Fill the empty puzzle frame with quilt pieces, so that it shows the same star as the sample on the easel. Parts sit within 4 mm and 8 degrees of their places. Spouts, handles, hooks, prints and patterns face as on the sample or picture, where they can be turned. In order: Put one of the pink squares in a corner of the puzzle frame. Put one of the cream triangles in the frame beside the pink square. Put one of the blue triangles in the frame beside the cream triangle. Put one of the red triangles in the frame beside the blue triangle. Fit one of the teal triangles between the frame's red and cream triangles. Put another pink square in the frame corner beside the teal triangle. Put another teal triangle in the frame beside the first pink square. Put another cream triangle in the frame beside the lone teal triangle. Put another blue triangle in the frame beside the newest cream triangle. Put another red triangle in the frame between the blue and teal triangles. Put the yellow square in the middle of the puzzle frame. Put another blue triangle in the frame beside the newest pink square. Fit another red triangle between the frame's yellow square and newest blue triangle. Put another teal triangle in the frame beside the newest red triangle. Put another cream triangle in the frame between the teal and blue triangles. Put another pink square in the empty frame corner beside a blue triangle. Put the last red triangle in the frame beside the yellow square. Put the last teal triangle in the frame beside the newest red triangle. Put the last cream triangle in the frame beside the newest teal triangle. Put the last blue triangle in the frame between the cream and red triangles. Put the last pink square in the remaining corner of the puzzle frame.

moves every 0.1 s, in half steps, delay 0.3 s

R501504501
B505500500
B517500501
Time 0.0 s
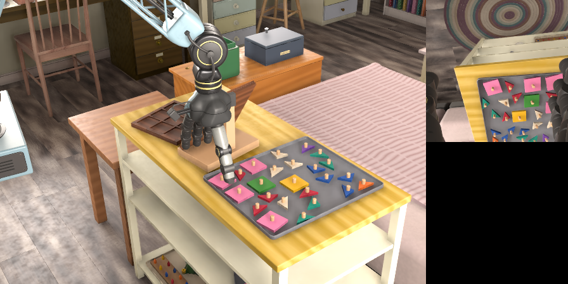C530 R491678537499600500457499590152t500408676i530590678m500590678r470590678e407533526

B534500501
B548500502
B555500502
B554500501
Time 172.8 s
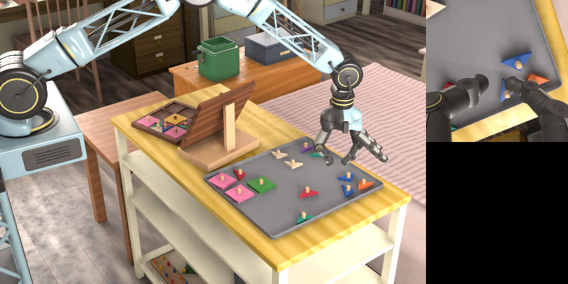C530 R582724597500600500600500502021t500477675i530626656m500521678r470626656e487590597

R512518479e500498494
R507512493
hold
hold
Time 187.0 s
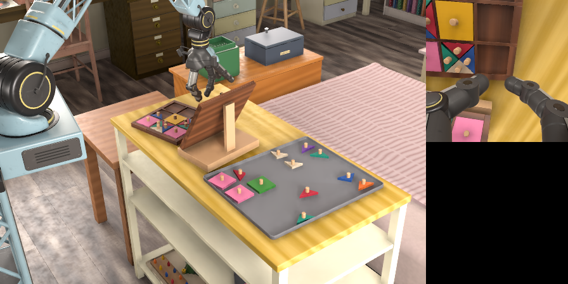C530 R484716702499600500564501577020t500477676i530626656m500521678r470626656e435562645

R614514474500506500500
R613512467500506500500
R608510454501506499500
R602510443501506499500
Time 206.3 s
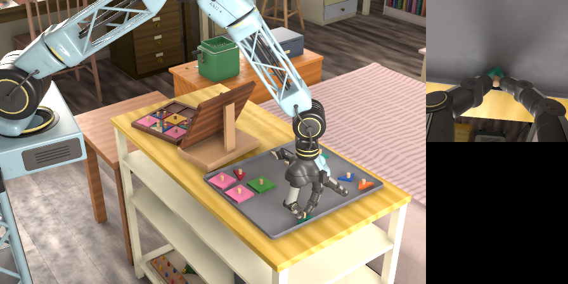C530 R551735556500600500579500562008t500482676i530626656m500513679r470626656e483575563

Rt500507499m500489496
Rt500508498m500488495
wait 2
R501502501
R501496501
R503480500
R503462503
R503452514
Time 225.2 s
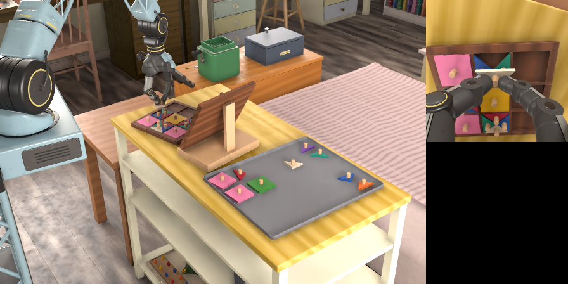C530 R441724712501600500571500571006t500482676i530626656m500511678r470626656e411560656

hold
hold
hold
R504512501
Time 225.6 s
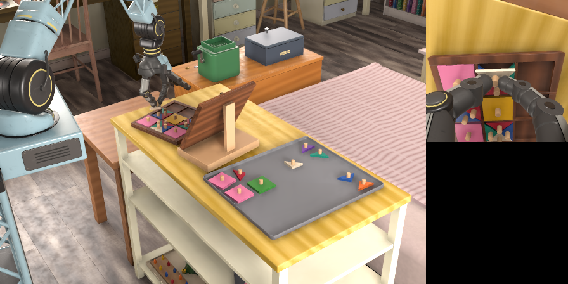C530 R438726713500600500571500571006t500482676i530626656m500511678r470626656e411561657

R506520503497500500500
R506524503494502500500
R504520501
R500518500
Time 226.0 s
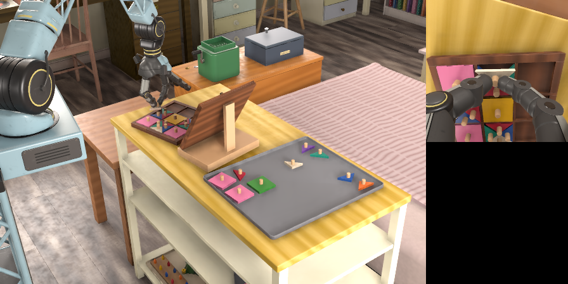C530 R438727713499600500571501571006t500482676i530626656m500511678r470626656e411562658

R501516501
R501516501
R501512501
R501508501503498500500
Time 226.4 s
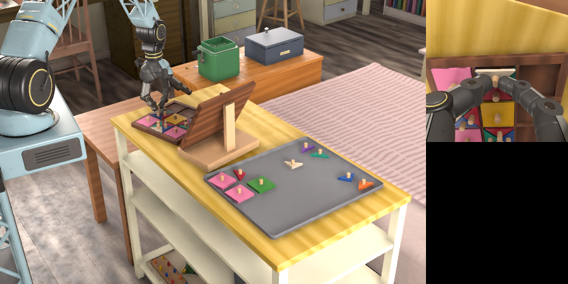C530 R439731713499600497571502570006t500482676i530626656m500511678r470626656e411565660

R501506501506498500500
R500506500504500499500
hold
hold
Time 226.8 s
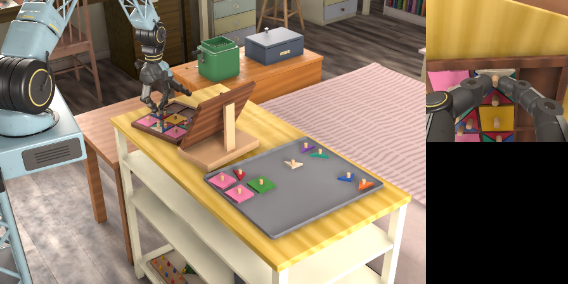C530 R438733714500600499571501571006t500482676i530626656m500511678r470626656e412566661

R503502500
Rt500492500m500508500
Rt500487499m500507499
Rm500507499
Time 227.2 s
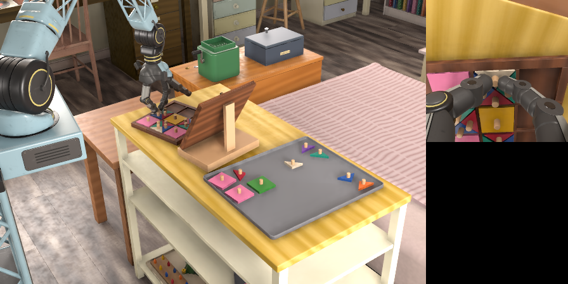C530 R438733714500600500571500570006t500482676i530626656m500511678r470626656e412566661

Rt500493500m500507500
Rt500502500m500504500
Rt500506500
hold
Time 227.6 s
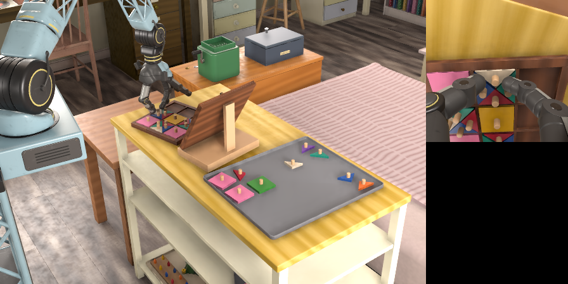C530 R438733714500600500571500570023t500471675i530626656m500517677r470626656e412566661

hold
hold
hold
R501500501
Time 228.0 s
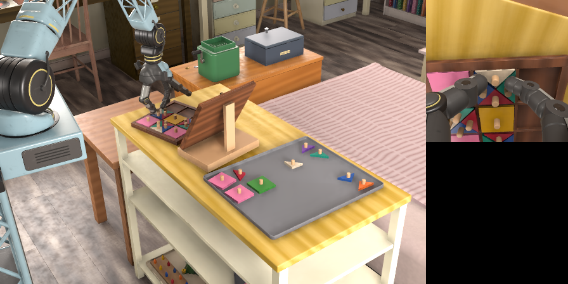C530 R438733714500600500571500570021t500476675i530626656m500521677r470626656e412566661

R501494501
R503482500
R504470499
R507464493
R511464483
R522456466
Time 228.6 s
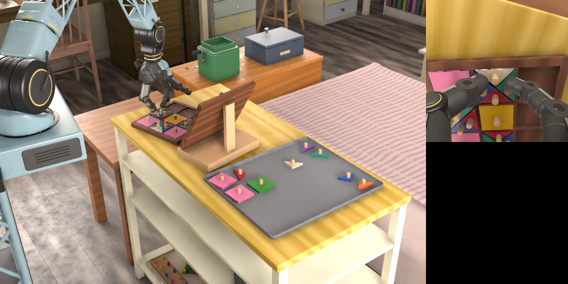C530 R438731714500600500571500570021t500476675i530626656m500521677r470626656e411565660

R532446447
R540438433
R545436424
R548436421499502501500
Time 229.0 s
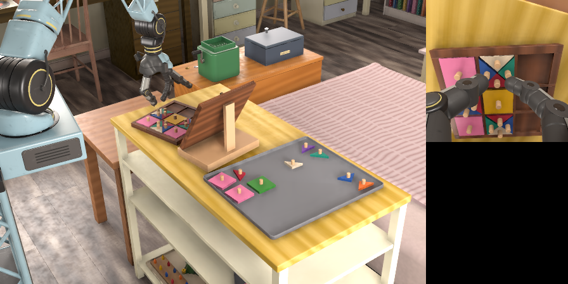C530 R440722710501600500571499570021t500476675i530626656m500521677r470626656e411558654

R550436420
R548438419499502501500
R549440417
R549440417499502501500e483450425
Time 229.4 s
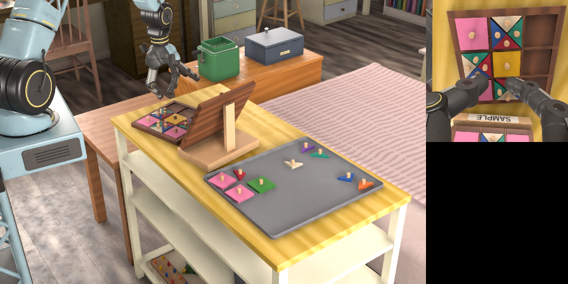C530 R449709695500600501571499570021t500476675i530626656m500521677r470626656e414546640

R549442417497504500500e479452427
R549444417e480456425
R551446413497502500500e482460424
R552446411499502501500e480462425
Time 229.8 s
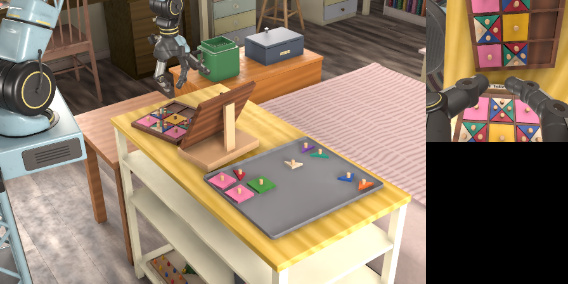C530 R459695678500600501572499569021t500476675i530626656m500521677r470626656e414536624

R552450411499504501500
R552454411
R552460409
R554468404499504499500
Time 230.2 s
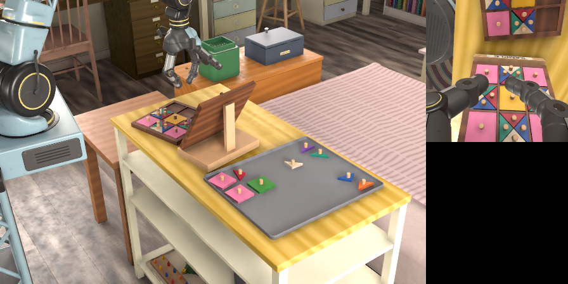C530 R469683660500600501573500568021t500476675i530626656m500521677r470626656e413528610

R553478401
R555494403
R555512403499502501500
R554534404499504501500
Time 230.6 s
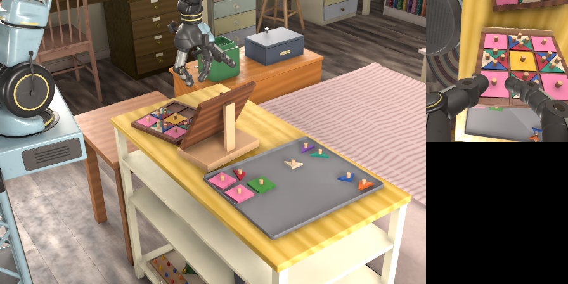C530 R479673641500600501575499566021t500476675i530626656m500521677r470626656e412524598

R551550410
R547564414499502499500
R544572420499504499500
R543578424
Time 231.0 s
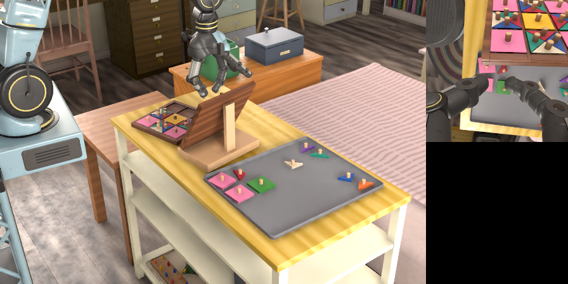C530 R490675620500600501576500565021t500477675i530626656m500521677r470626656e417524592

R543582427
R538588434499502499500
R533594440
R527600451
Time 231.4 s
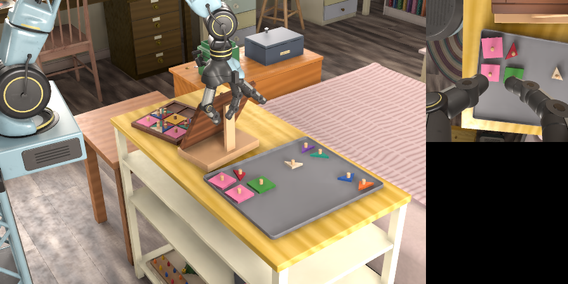C530 R499689603499600500578500563021t500477675i530626656m500521677r470626656e431530591

R522602463
R515596476
R510584484
R507566493
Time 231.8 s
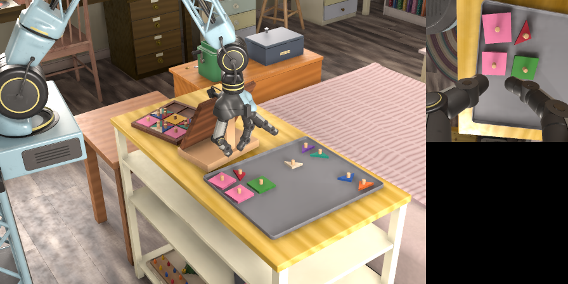C530 R506707590500600500578500562021t500477675i530626656m500521677r470626656e448540589

R503548497
R503530500
R501518501
hold
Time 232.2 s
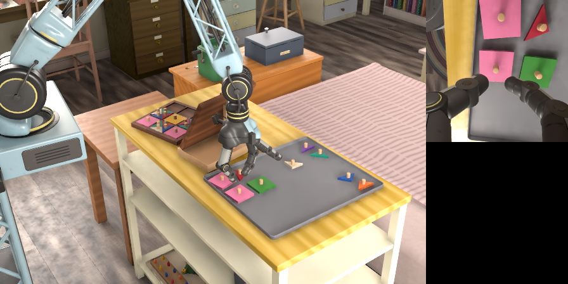C530 R508725586500600500578500562021t500477675i530626656m500521677r470626656e462551587

hold
hold
R501512501
R501520501
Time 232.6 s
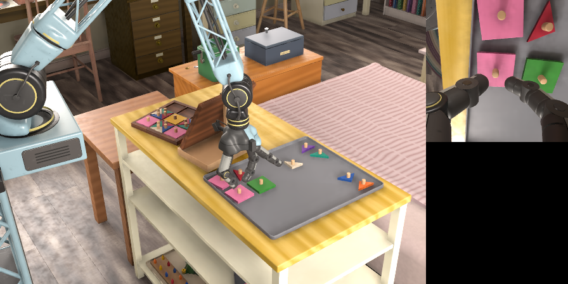C530 R508729586500600500578500562021t500477675i530626656m500521677r470626656e465554587

R501528501
R500528500
R501524501
R503518500
hold
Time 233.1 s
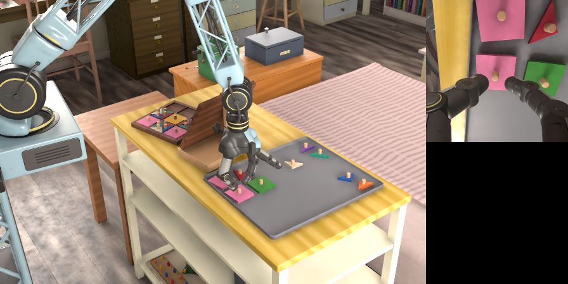C530 R508732587500600500578500562021t500477675i530626656m500521677r470626656e467556587

hold
hold
R501504501
hold
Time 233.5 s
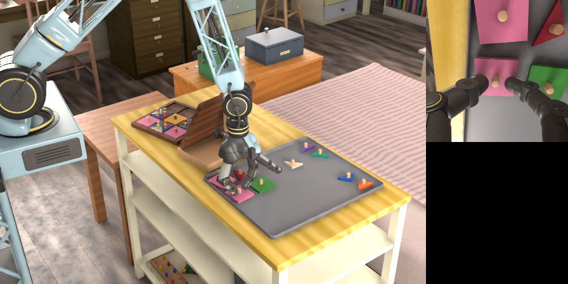C530 R508735586500600500578500562021t500477675i530626656m500521677r470626656e469558587

hold
Rt500507500m500493501
hold
Rm500493500
Rm500494499
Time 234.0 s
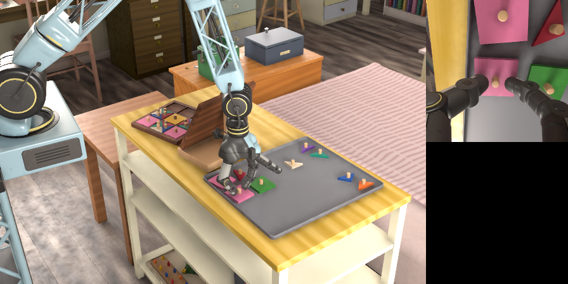C530 R508735586500600500578500562021t500477675i530626656m500521677r470626656e469558587

Rm500495499
Rt500502501m500492499
Rt500503501m500491499
Rt500504501m500491499
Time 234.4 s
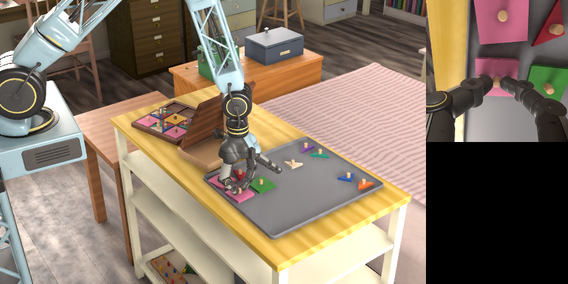C530 R508735586500600500578500562008t500482676i530626656m500513678r470626656e469558587

Rt500506500m500490497
Rt500507498m500489495
Rt500507496m500491495
hold
Rt500490500m500507500
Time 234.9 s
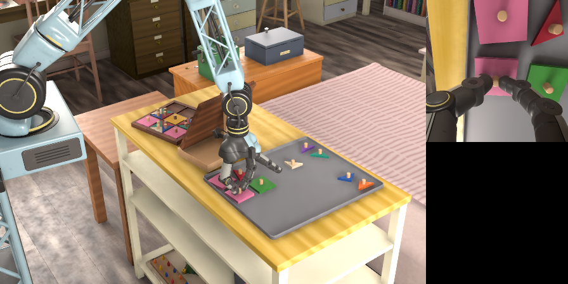C530 R508735587500600500578500562006t500482678i530626656m500512680r470626656e469558587

Rt500484501m500509501
Rt500484501m500510501
Rt500482501m500506501
Rm500503501
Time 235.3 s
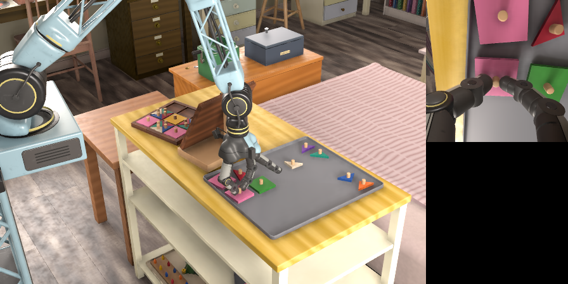C530 R508735586500600500578500562011t500480676i530626656m500514679r470626656e469558587

Rt500496501m500499501
Rt500507500m500496501
Rt500516500m500494501
Rm500493500
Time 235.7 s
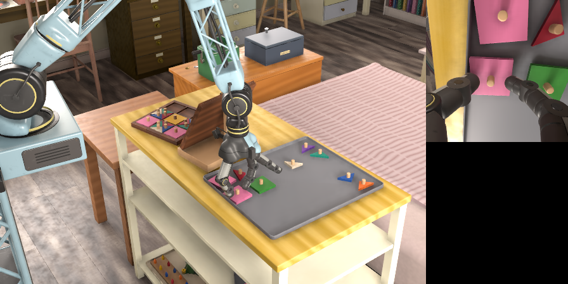C530 R508735587500600500578500562035t500463677i530626656m500521680r470626656e469558587

Rt500508499m500494499
Rt500505499
Rm500500499
Rt500501499m500505499
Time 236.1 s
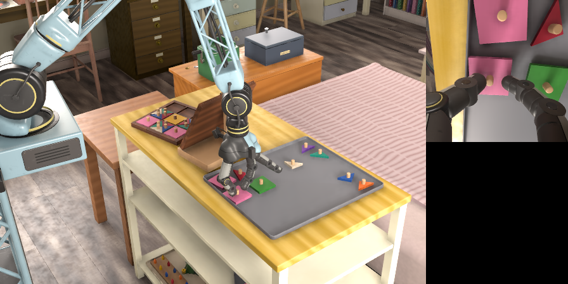C530 R508734586500600500578500562018t500475678i530626656m500515681r470626656e469558587

Rt500498499m500508499
Rt500495500m500505500
Rt500493501m500501501
Rt500492502
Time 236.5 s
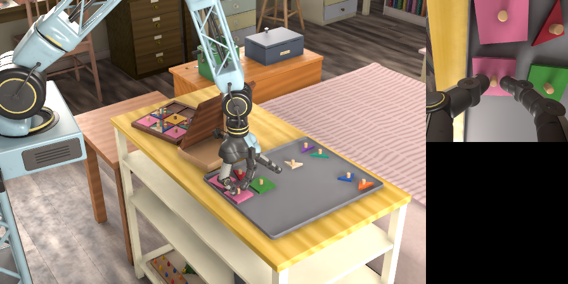C530 R508735586500600500578500562014t500478677i530626656m500515679r470626656e469558587

Rt500493502
R501504501t500502501m500496499
Rt500515499m500492498
hold
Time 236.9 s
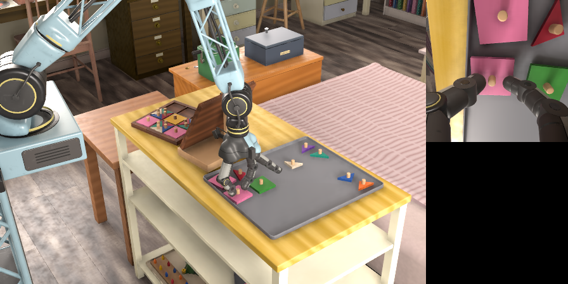C530 R508735587500600500578500562023t500472677i530626656m500518680r470626656e469558587

Rt500513498
R503504500t500508499m500496499
Rm500494499
Rm500491498
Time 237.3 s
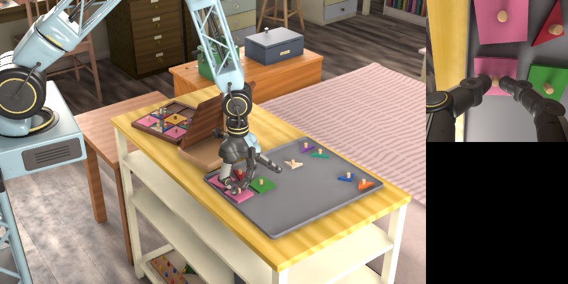C530 R508735587500600500578500562008t500482677i530626656m500513678r470626656e469558587

Rm500488496
Rm500486495
Rm500486494
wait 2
R501502501
R501496501
R501480501
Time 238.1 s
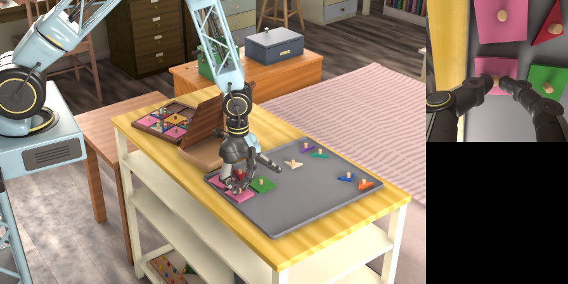C530 R508734587500600500578500562006t500483678i530626656m500512679r470626656e469558587

R503464503
R509452511
R519448524
R535444545
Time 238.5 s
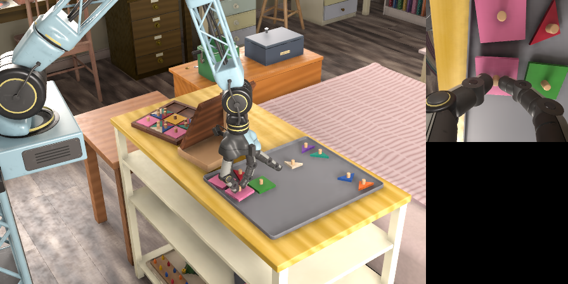C530 R508731587500600500578500562006t500482678i530626656m500511679r470626656e467557587

R548444563
R556448577
R562454582500498500500
R564460587
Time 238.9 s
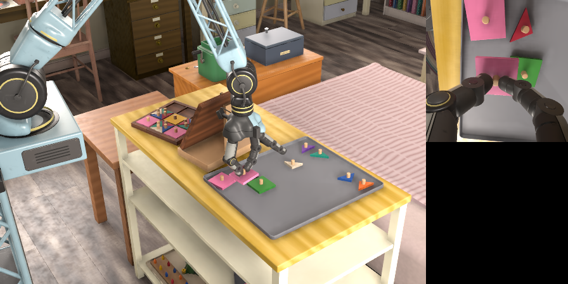C530 R513720593500600500578500562006t500482678i530626656m500511679r470626656e460550590

R564466587500496500500
R564474589
R565478591500496500500
R564486595500496500500
